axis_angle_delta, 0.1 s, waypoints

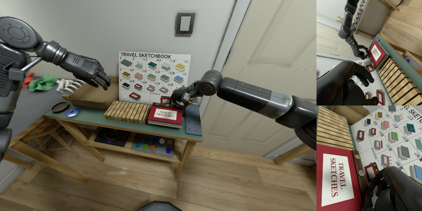R 592 -67 865, 5 2 -100, 73 68 5, 5, tips 18 32 106, 18 61 108, 6 43 67, -10 41 59, -22 40 54. L 532 273 1021, 42 -6 -90, 12 99 0, 30, tips 15 -24 124, 24 -69 125, 6 -69 125, -10 -40 66, -22 -39 59. Base. Head 4 33. Camera 174 7 1257, 73 6 -68, 7 -100 -1

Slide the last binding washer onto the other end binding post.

right position: 0.0 0.1 -0.5; rotation: -0.15 0.98 0.08 0.9; gripper: 0.3; thumb: 0.0 0.0 -0.1; index: 0.0 -0.3 -0.2; middle: 0.0 0.0 0.0; ring: 0.0 0.0 0.0; little: 0.1 0.0 0.0
left position: 0.0 0.0 0.0; gripper: 3.1; thumb: 0.0 0.0 0.0; index: 0.0 0.1 0.0; middle: 0.0 0.1 0.0; ring: 0.0 0.0 0.0; little: 0.0 0.0 0.0
base: 0.0 0.0 0.0
head: -0.1 0.2
